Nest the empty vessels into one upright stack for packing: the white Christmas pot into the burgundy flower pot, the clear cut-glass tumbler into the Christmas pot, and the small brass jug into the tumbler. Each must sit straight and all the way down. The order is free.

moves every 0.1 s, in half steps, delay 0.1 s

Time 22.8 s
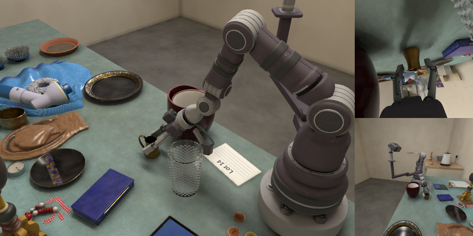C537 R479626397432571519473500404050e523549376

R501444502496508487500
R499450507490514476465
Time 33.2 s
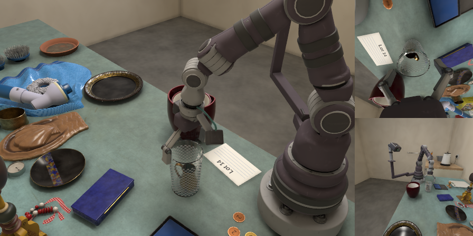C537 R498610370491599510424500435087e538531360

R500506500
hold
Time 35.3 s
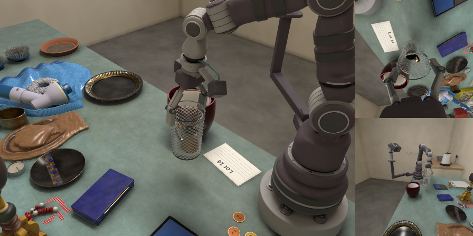C537 R500587382491599510425500434072e547528360

R511414606
R512434619
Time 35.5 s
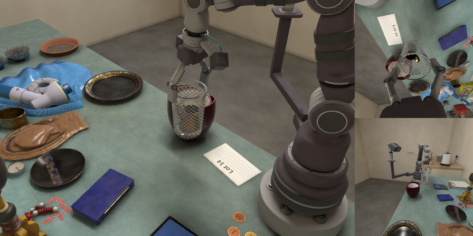C537 R501580390491599510425499434072e546528361

R513462630503498501500
R513486630
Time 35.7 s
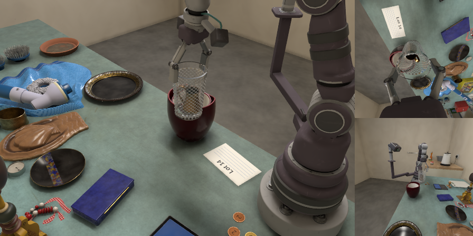C537 R501576400491599510425499434072e543530366

R512504615
R511512589
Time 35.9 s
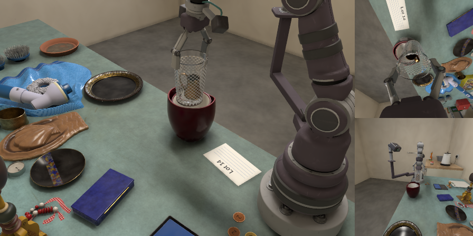C537 R502575408491599510425500434072e542531369

R506510557
R502506530
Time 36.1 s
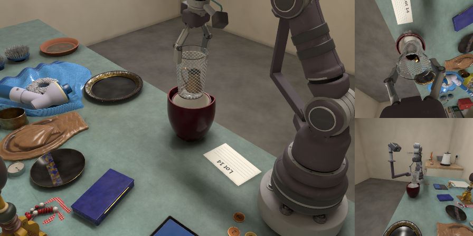C537 R503577416491599510425500434072e540535376

hold
R500500504
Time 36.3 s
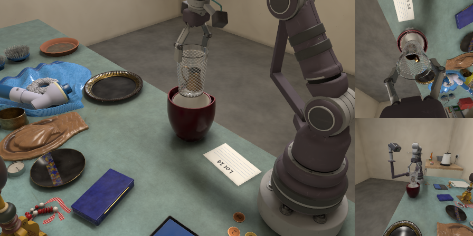C537 R503577417491599511425500434072e539536377

hold
hold
R499520503
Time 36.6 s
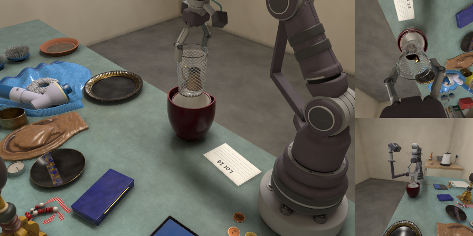C537 R503577417490599511425500434072e539536377

R500542504
R500572504
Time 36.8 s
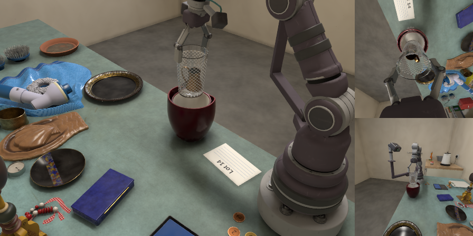C537 R503580418490599511425500434072e539536377

R499590503
R500602500
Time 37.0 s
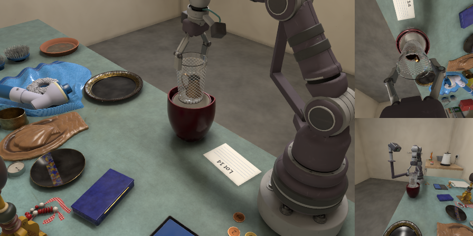C537 R503584418490599511425500434072e539536377

R500602500
R502592499
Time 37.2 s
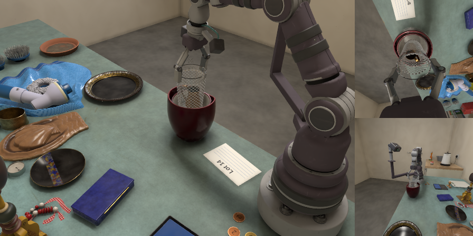C537 R503595418490599511425500434072e537537377

R502576499
R502554499
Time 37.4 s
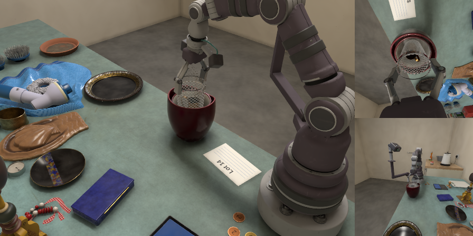C537 R503602418490599511425500434072e536539378

R502536499
R500520500
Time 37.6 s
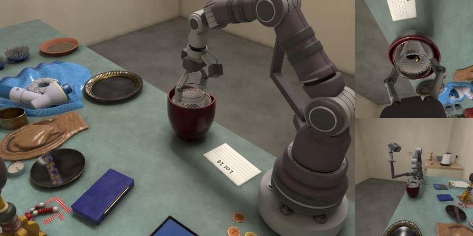C537 R503606418490599511425500434072e535540379

R500512500500500500510
R500506500499500498508
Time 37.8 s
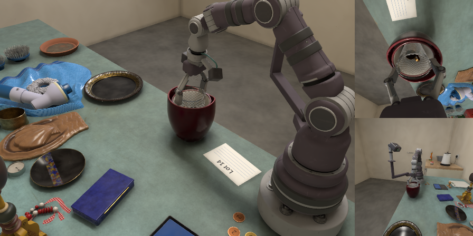C537 R503607418490599511425500434072e535540379

hold
hold
